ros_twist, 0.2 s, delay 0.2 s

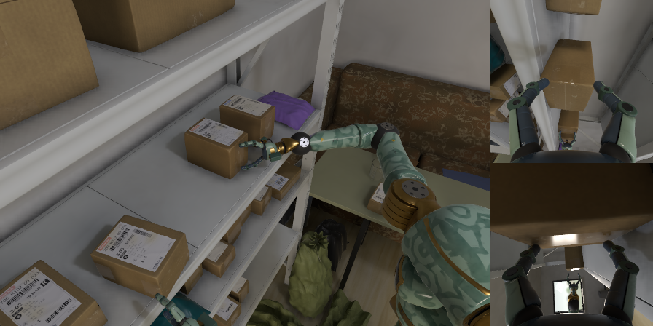R 355 -443 56, 100 5 -5, -5 0 -100, 69, tips 0 -40 96, 0 40 97. L 590 -61 52, 61 -79 -8, 7 -5 100, 49, tips 0 30 96, 0 -30 97. Camera 513 251 640, -17 -74 -65, -97 23 0

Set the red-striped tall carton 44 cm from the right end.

right_twist: {linear: {x: -0.001, y: 0.080, z: 0.002}, angular: {x: 0.00, y: 0.00, z: 0.00}}
right_gripper: {position: 0.069}
right_thumb: {thumb_x: 0.000, thumb_y: 0.000, thumb_z: 0.000}
right_index: {index_x: 0.000, index_y: 0.000, index_z: 0.000}
left_twist: {linear: {x: 0.000, y: 0.000, z: 0.000}, angular: {x: 0.00, y: 0.00, z: 0.00}}
left_gripper: {position: 0.049}
left_thumb: {thumb_x: 0.000, thumb_y: 0.000, thumb_z: 0.000}
left_index: {index_x: 0.000, index_y: 0.000, index_z: 0.000}
